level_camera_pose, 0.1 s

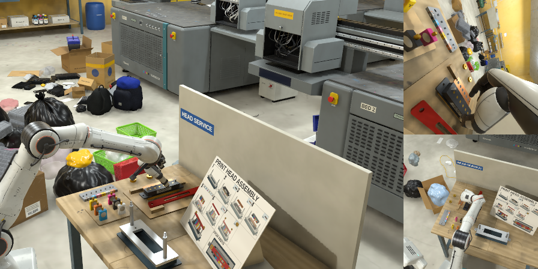R -148 979 1823, 46 83 32, -56 0 83, 33, tips 22 29 177, 22 104 178, 9 61 105, -14 57 94, -30 55 85. Base. Camera 1055, 1 39 92, 100 -3 0
R463745706546583532444500583033t500500500i500500500m500500500r500500500l500500500 B500500500

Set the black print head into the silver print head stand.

R463746706546583532444500583033m500500499l500500499
